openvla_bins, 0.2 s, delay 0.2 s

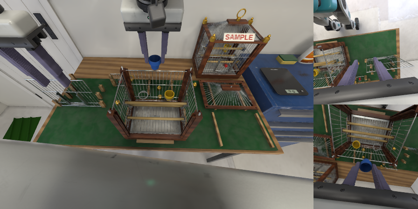R -7 -158 389, 1 31 95, -100 -2 2, 43. L -305 -68 339, 0 54 84, -100 -2 2, 54. Base. Head 7 57. Camera 1350, 0 -54 -84

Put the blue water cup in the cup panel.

115 147 143 128 128 128 78 128 128 128 128 128 128 108 128 128 128 128 128
